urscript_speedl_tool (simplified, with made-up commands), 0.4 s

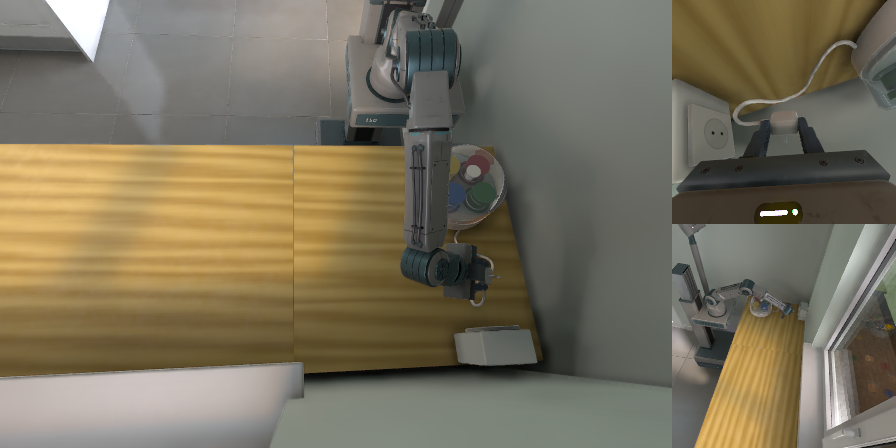R 386 721 147, 80 60 4, 10 -19 98, 39. Camera 827, 7 94 34, 100 -8 0

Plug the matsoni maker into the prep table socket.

speedl(in_tool([0.003, -0.017, -0.002, -0.10, -0.37, 0.78]), a=5)
rq_move(254)
